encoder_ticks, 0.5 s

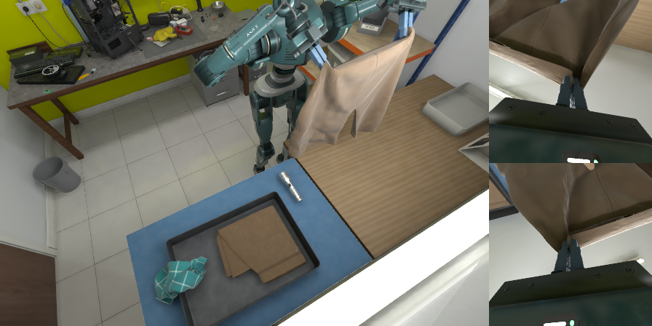R joints 111 54 -59 116 90 -88 58, 443 -169 589, 70 33 -64, -24 94 23, 3. L joints 131 56 -83 115 98 -75 58, 441 151 598, 69 -36 -63, 27 93 -24, 4. Torso joints 490. Base. Camera 905 -645 1021, -50 21 -84, 44 90 -4
3309,2666,1372,3370,3075,1050,2707,3,3536,2680,1106,3360,3160,1195,2710,4,490,0,0,2048

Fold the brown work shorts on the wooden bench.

3310,2667,1372,3371,3074,1048,2707,0,3537,2681,1106,3361,3159,1193,2709,0,490,0,0,2048
